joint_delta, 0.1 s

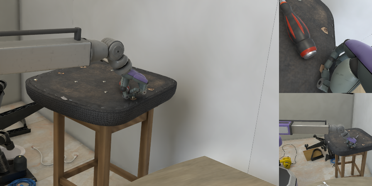R joints -55 88 294 -2 -51 2, 555 729 197, 1 -1 -100, 60 80 0, 0, tips 18 38 102, 20 57 102, 7 34 81, -8 30 72, -18 31 65. Torso joints 431. Camera 964 -713 783, -24 91 -35, 96 28 7

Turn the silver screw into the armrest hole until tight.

R467496501303450932500t500501500i500496499m500500500r500500499l500500501
